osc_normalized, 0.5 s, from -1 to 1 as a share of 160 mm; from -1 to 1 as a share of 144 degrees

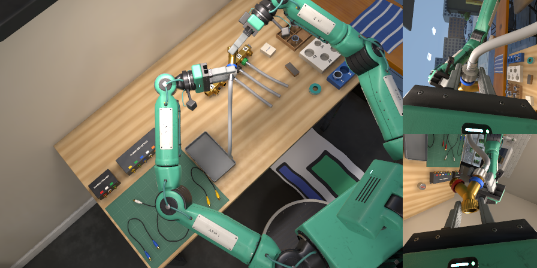R 689 -1 1362, -7 87 -48, -48 39 78, 33. L 634 47 1344, -40 -91 -5, 9 2 -100, 33. Camera 150 370 2332, 35 -12 -93, -57 -82 -11

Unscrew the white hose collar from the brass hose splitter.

[0.000, 0.001, 0.000, 0.000, 0.000, 0.000, 1.00, 0.003, 0.005, 0.006, -0.203, 0.188, -0.010, 0.55]
